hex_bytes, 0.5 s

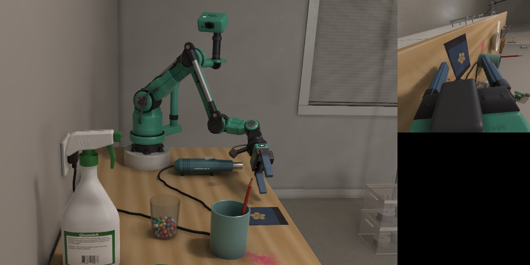R 188 426 1065, 13 54 -83, 6 -84 -54, 64. Camera 489, 1 27 96, 100 -4 0

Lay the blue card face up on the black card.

8069666268078087FC000
